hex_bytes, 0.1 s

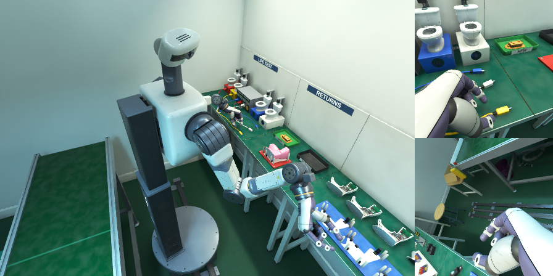R 359 643 303, 73 28 -62, -67 45 -58, 12, tips 15 28 124, 15 66 125, 6 43 74, -10 41 66, -22 39 59. L 188 845 1184, 21 82 -54, -93 0 -37, 12, tips 15 -28 124, 15 -66 126, 7 -43 74, -10 -40 66, -21 -39 60. Base. Camera 894, -1 63 78, 100 2 0

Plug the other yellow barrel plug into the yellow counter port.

800800800800800800E038008008008008008008008008008008008008008008007FF800885800800800E0F800800800800800800800800800800800800800800800800800800
